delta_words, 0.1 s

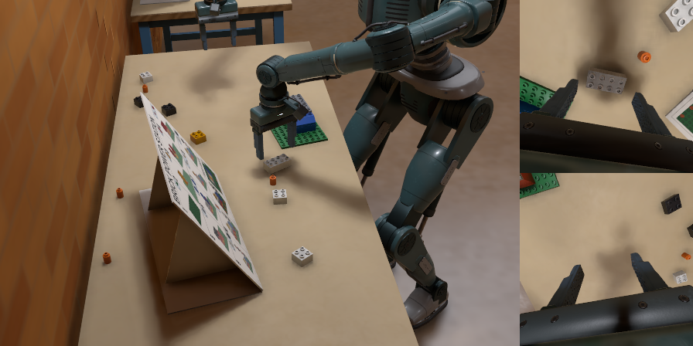R -150 807 1790, 0 100 0, -97 0 -26, 71. L -1 921 1412, 0 100 1, -84 0 -54, 82. Base. Camera 977, -3 58 82, 100 4 0

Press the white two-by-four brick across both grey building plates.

R right 0 L right 1 down 9 near 1 tipaway 0 B500500500
